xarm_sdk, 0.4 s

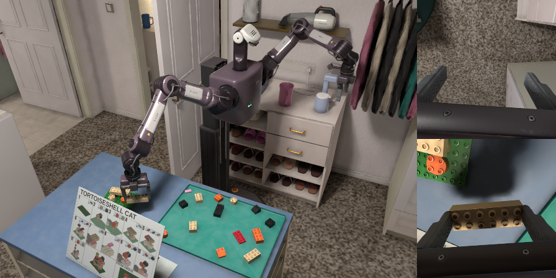R -58 -711 933, 0 1 -100, 76 65 0, 94. L 491 322 1138, 0 0 -100, 0 100 0, 110. Base. Camera 883 -1459 2036, -48 67 -57, 82 57 -3
right.set_servo_cartesian([-57.5, -710.8, 932.6, 179.9, -0.4, 130.8])
right.set_gripper_position(729)
left.set_servo_cartesian([491.4, 322.5, 1138.0, -179.8, 0.0, 180.0])
left.set_gripper_position(850)
base.move(0.0, 0.0, 0.0)

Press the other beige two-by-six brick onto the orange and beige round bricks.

right.set_servo_cartesian([-147.2, -717.3, 937.1, 180.3, -0.3, 118.0])
right.set_gripper_position(652)
left.set_servo_cartesian([491.4, 322.2, 1138.1, -179.9, 0.0, 180.0])
